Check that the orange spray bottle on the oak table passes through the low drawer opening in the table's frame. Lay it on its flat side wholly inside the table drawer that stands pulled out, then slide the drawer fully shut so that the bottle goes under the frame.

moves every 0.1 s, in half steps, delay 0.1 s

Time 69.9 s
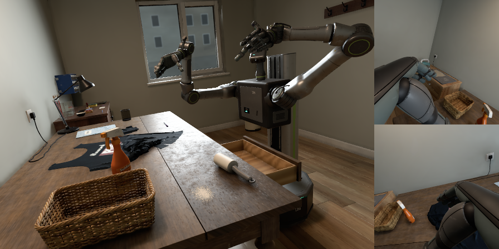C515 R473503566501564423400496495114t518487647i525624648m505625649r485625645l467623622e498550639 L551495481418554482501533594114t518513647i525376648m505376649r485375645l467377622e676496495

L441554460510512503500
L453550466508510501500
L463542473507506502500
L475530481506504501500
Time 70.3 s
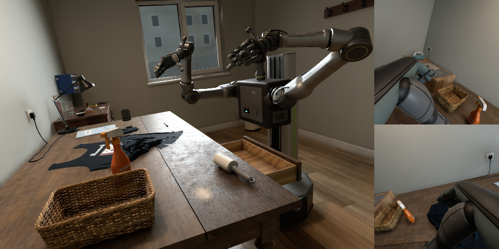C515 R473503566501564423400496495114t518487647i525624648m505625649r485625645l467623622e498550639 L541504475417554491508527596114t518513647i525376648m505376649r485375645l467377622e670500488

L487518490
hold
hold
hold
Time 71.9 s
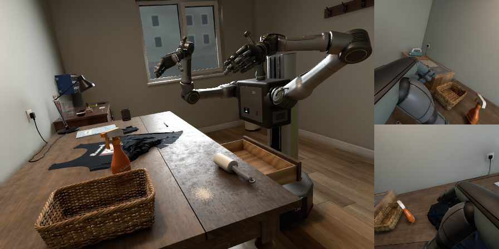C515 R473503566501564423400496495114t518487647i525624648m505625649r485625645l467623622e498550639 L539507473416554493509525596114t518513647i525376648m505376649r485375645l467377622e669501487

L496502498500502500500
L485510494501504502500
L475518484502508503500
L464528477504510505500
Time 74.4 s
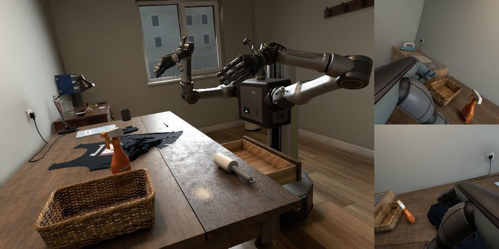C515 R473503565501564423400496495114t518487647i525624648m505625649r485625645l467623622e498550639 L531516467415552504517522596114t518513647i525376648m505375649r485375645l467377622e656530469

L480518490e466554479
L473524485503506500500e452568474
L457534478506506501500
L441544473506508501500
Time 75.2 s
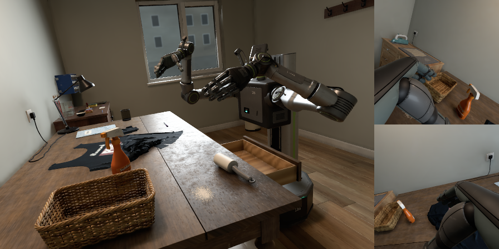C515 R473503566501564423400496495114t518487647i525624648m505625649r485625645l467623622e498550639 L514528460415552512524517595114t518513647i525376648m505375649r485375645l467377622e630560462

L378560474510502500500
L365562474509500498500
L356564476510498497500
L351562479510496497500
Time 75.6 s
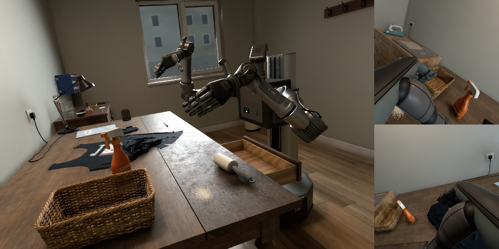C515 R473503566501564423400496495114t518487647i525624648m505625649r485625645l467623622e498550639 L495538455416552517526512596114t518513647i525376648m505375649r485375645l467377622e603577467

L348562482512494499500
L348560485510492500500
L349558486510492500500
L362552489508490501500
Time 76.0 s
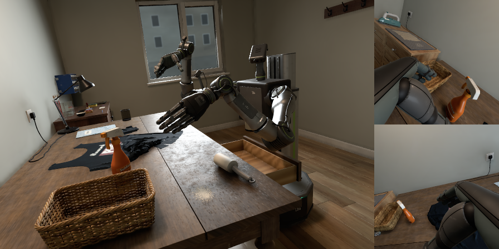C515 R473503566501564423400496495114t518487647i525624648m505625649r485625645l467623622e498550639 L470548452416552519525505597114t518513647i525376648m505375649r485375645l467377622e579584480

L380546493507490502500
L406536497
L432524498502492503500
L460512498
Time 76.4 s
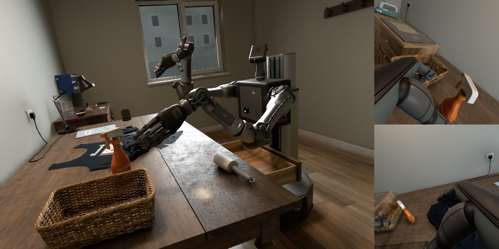C515 R473503566501564423400496495114t518487647i525624648m505625649r485625645l467623622e498550639 L452556451416551518522501598114t518513647i525376648m505375649r485375645l467377622e567583488

hold
hold
hold
hold
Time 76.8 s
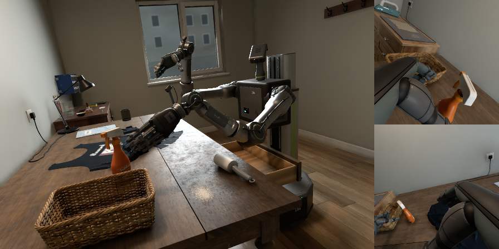C515 R474503566501564423400496495114t518487647i525624648m505625649r485625645l467623622e499550639 L447558451415550516519500598114t518513647i525376648m505375649r485375645l467377622e563583491

hold
L501496502500500500500
L497498502
L480502503500504500500
L459508507500506500500
L439518507499510498500
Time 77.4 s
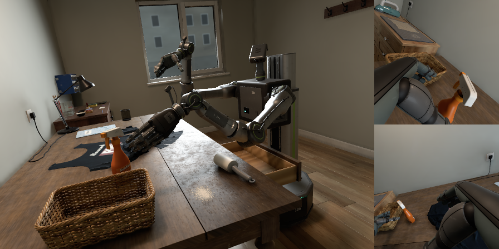C515 R474503566501564423400496495114t518487647i525624648m505625649r485625645l467623622e498550639 L445558450415550517520500598114t518513647i525376648m505375649r485375645l467377622e561582492

L428530508500514497500
L425546508500516497500
L429558507499516498500
L442568507499514498500
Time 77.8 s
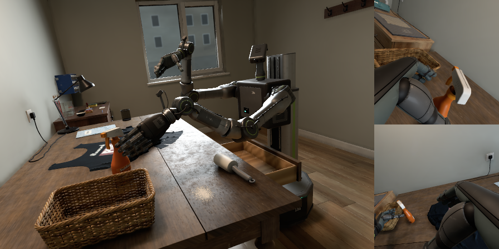C515 R473503566501564423400496495114t518487647i525624648m505625649r485625645l467623622e499550639 L433564452418551524528499596114t518513647i525376648m505375649r485375645l467377622e554576498

L454572506499512498500t500498501i500502501m500502500r500502500l500501501
L464574506499512498500t500496501m500501500r500503500l500502501
L472570507499510498500t500487503i500506502m500504500r500506500l500504502
L481562505499508498500t500496500i500503500r500502500l500501501
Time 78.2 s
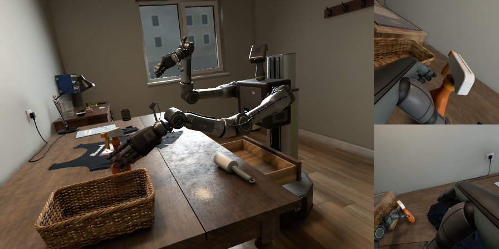C515 R473503566501564423400496495114t518487647i525624648m505625649r485625645l467623622e499550638 L425576452420552531536499593114t518510648i525378649m505377649r485377645l467379623e550572502

L488552504499506498500t500497500i500504500m500505500r500504500l500501501
L494538505t500500499i500502499m500505500r500504500
L497528505i500498498m500505500l500504502
L501516504i500496498l500503501
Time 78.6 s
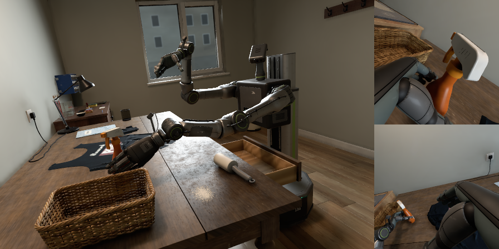C515 R473503566501564423400496495114t518487647i525624648m505625649r485625645l467623622e499550639 L423584453422553534539499592101t518504648i525387652m505383649r485383645l467381624e548570504

Li500495498r500501500l500502501
Lt500496500i500493498m500501500l500501500
Lt500487501i500497499m500503500r500503500l500502501
Lt500498500i501494498r500503500l500499500
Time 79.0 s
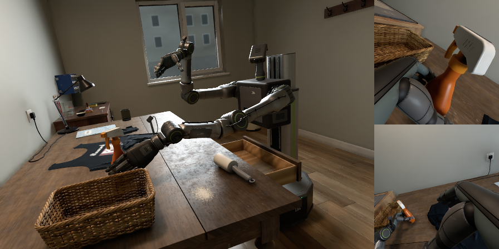C515 R473503566501564423400496495114t518487647i525624648m505625649r485625645l467623622e499550639 L422586453422553533539499592097t518501648i524387651m505385649r485384645l467384626e547570504

Lt500498500i501496498m500505500r500505500l500500501
Lt500500499i501494497m500505500r500505500l500499500
Lm500505500r500505500l500502501
Lt500497500m500505500r500505500l500504502
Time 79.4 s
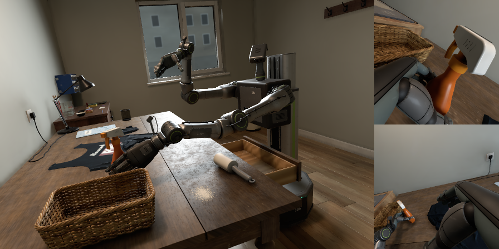C515 R473503566501564423400496495114t518487647i525624648m505625649r485625645l467623622e499550639 L422586452422553533539499592090t518496648i525385651m505391649r485390645l467384626e547570504

Lt499496500i500501499m500505500r500505500l500503502
Lt500495500i500506500m500505500r500505500l500504502
Li500506500m500505500r500505500l500504502
Lt500496500i500506500m500505500r500505500l500505502
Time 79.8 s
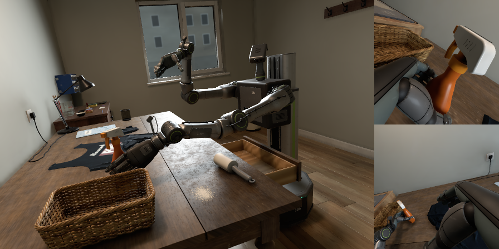C515 R473503566501564423400496495114t518487647i525624648m505625649r485625645l467623622e499550639 L422586452422553533539499592082t518492648i525387649m505396649r485396645l467389628e547570504

Lt500501500i500506500m499500500r500505500
Li500506500m500499500r500505500l500505501
L505496506500502500500i500506500r499500500l500505500
Li500506500r500499500
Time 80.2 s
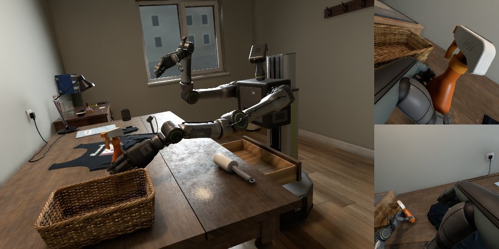C515 R473503566501564423400496495114t518487647i525624648m505625649r485625645l467623622e499550639 L422586452422553533539500592079t518492648i525394649m505396649r485400645l468396630e547569504

Li500506500l500504500
Li500506500l500505500
Lt500499500i500501500l500502500
Lt501482499i499509500m500505499r500502500
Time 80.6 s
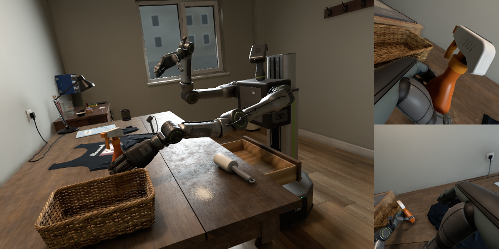C515 R473503566501564423400496495114t518487647i525624648m505625649r485625645l467623622e499550639 L422586452422553534540499592077t518493648i525400649m505396649r485399645l468400630e547568504

Lt502465496i499517499m500510499r500504500
Lt503456491i499523497m500512498r500506500
Lt503458492i499523497r500507500
Lt502456490i499526496m500515498l500503500
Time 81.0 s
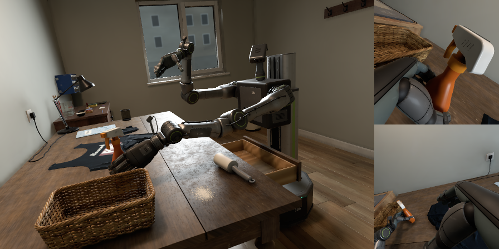C515 R473503566501564423400496495114t518487647i525624648m505625649r485625645l467623622e499550639 L422586453422553534540500592071t519488648i525401649m505397649r485399645l468401630e547568505

hold
hold
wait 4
L508496507
L509496508
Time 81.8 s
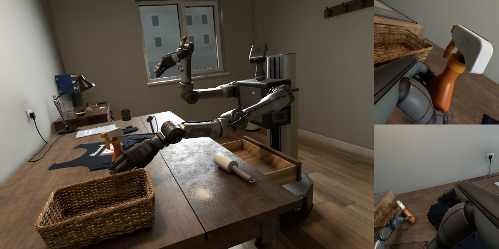C515 R473503566501564423400496495114t518487647i525624648m505625649r485625645l467623622e499550639 L422586453422553534540500592070t519488648i525401649m504398649r485399645l468403630e547568504

hold
hold
hold
Lt501457490r501507499
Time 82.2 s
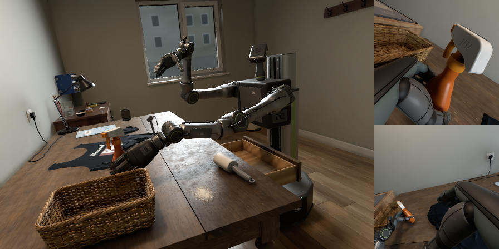C515 R473503566501564423400496495114t518487647i525624648m505625649r485625645l467623622e499550638 L422586453422553534540500592070t519488648i525401649m504398649r485399645l468403630e548571504

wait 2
R501492504 L507492505
R501486504e500492500 L507484505e498482504
R502474503e500482500 L507472505e498470504
R502464503e500470500 L507458505e498458504
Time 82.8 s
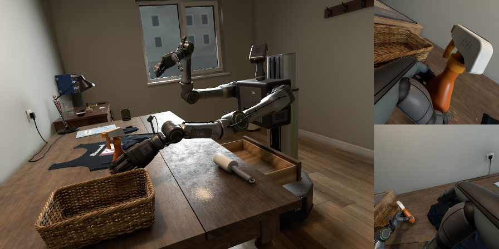C515 R473502566501564423400496495114t518487647i525624648m505625649r485625645l467623622e498548639 L423586453422553534540499592070t518488648i525401649m504398649r485399644l468403630e548570504

R504454505e500462500 L505444506e497446505
R504444505e500452500 L506436508e495440504
R504434505e500442500 L507426505e495432504
R502438503e500446500 L507432505e495436504
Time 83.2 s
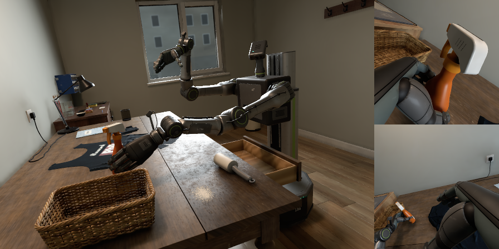C515 R473495566501564423400496495114t518487647i525624648m505625649r485625645l467623622e498540639 L422578453422553534540499592070t517488648i525402649m504397649r485399644l468403630e548562504

R502448503e500456500 L507442505e498442504
R501454504e500460500 L508448507e495446504
R501452504e500458500 L505446506e497442505
R502452503e500460500 L506446508e495444504
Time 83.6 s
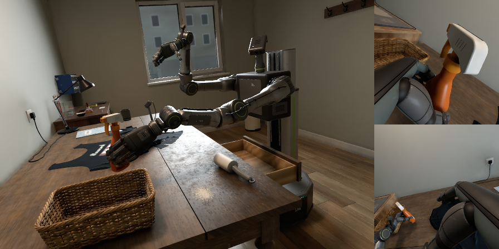C515 R473486566501564423400496495114t518487647i525624648m505625649r485625645l467623622e498532639 L423569453422553534540499592070t517488648i525402649m504397649r485399644l468403630e548554504

R504448505e500456500 L508442507e495442504
R504452505e499460498 L508446507e495444504
R502452503e500460497 L507446505e497442505
R502450503e500458500 L507446505e497442505
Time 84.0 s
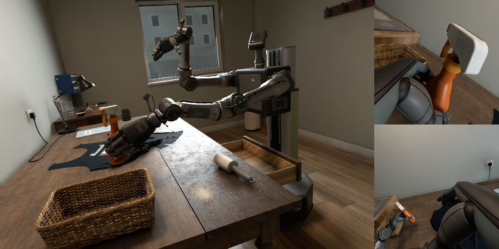C515 R473479566501564423400496495114t518487647i525624648m505625649r485625645l467623622e498524639 L423561453422553534540499592070t517488648i525402649m504397649r485399644l468403630e548547504

R502452503e500458500 L507448505e497442505
R504452505e500460500 L508448507e494444505
R504452505e500460500 L508448507e494444505
R502456503e500464500 L508452507e495448507
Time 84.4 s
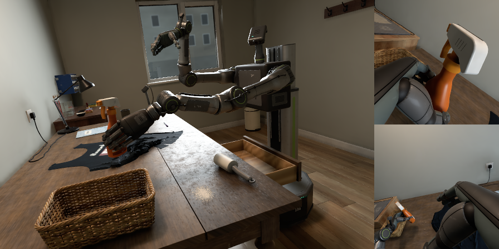C515 R473471566501564423400496495114t518487647i525624648m505625649r485625645l467623622e499517639 L422554453422553534540499592070t517488648i525402649m504397649r485399644l468403630e548539503

R501456504e500464500 L508452507e494448505
R501454504e500460500 L508450507e494446505
R502454506e500460500 L508448507e494444505
R504450505e500458500 L508446507e494442505
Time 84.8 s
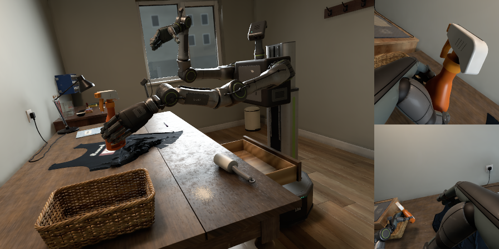C515 R473464566501564423400496495114t518487647i525624648m505625649r485625645l467623622e498510639 L422547453422553534540499592070t517488648i525402649m504397649r485399644l468403630e548533503

R504452505e500460500 L508448507e494442505
R502450503e500458500 L506446508e494440505
R502450503e500456500 L506446508e494440505
R502452503e500460500 L506448508e494442505
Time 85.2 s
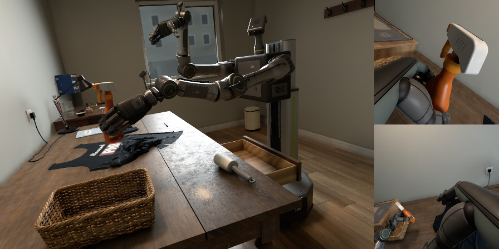C515 R473457566501564423400496495114t518487647i525624648m505625649r485625645l467623622e498502639 L422540453422553534540499592070t517488648i525402649m504397649r485399644l468403630e548525503

R504454505e500462500 L508450507e494444505
R504454505e500462500 L508450507e494444505
R504454505e500460500 L508448507e494442505
R504452505e500460500 L508448507e494442505
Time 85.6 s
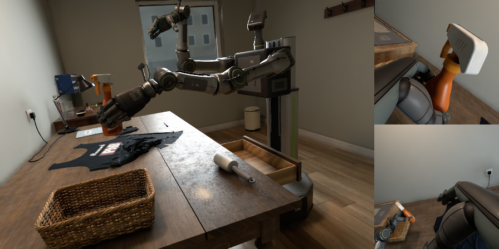C515 R473450566501564423400496495114t518487647i525624648m505625649r485625645l467623622e499495639 L422533453422553534540499592070t517488648i525402649m504397649r485399644l468403630e548518503

R504454505e500460500 L508448507e494442505
R504454505e500462500 L508450507e494444505
R501456504e500464500 L508452507e494446505
R501458504e500464500 L508454507e497446505
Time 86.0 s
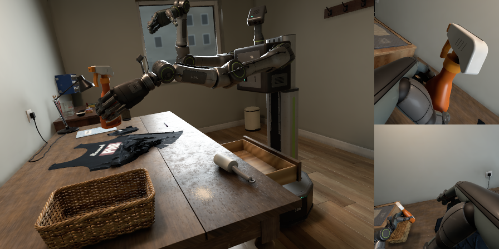C515 R473444566501564423400496495114t518487647i525624648m505625649r485625645l467623622e499490639 L422526453422553534540499592070t517488648i525402649m504397649r485399644l468403630e548513503

R501454504e500460500 L508448507e497442505
R504450505e500458497 L508446507e495440507
R504450505e500458500 L509446508e494440505
R504450505e499458498 L509448508e495440507
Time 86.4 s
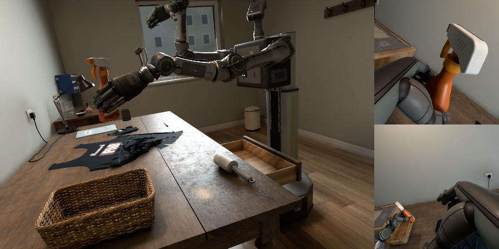C515 R473436566501564423400496495114t518487647i525624648m505625649r485625645l467623622e498481639 L422519453422553534540499592070t517488648i525402649m504397649r485399644l468403630e548504503

R504456505e499464498 L509452508e495440507
R504464505e499472498 L506460508e495446507
R504474505 L506470508e495458507
hold
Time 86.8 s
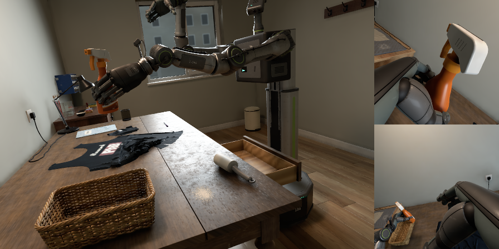C515 R473429566501564423400496495114t518487647i525624648m505625649r485625645l467623622e498476639 L422512453422553534540499592070t517488648i525402649m504397649r485399644l468403630e548497504

L508486507
hold
hold
L518496506494502499500
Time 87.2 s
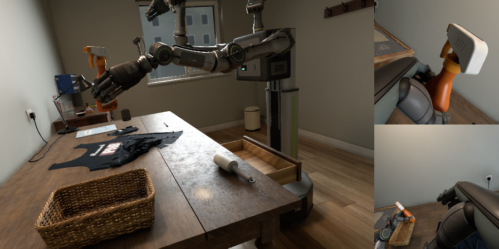C515 R473428566501564423400496495114t518487647i525624648m505625649r485625645l467623622e499475639 L422511453422553534540499592070t517488648i525402649m504397649r485399644l468403630e548497504

L527504509490504497500
L541516511485506494500
L555526512481508492500
L571536516474508490500
